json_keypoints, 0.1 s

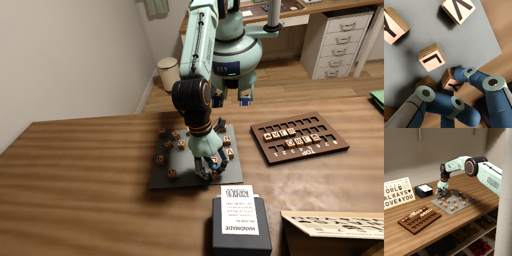R 711 93 852, 14 12 -98, 74 65 19, 26, tips 0 28 102, 16 8 147, -16 8 147. Camera 1024 230 1356, -64 -35 -68, -32 93 -17
{"arm": {"points": [693.4, 78.6, 969.4, 693.6, 78.4, 847.1, 727.9, 108.5, 856.0], "thumb": [0.0, 28.4, 102.4], "index": [15.7, 7.7, 147.1], "middle": [-15.7, 8.2, 147.2]}}

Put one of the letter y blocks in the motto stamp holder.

{"arm": {"points": [692.4, 79.6, 982.9, 698.1, 84.3, 862.1, 721.3, 104.7, 868.0], "thumb": [0.0, 28.3, 101.8], "index": [6.5, 6.6, 143.8], "middle": [-7.8, 6.6, 144.2]}}
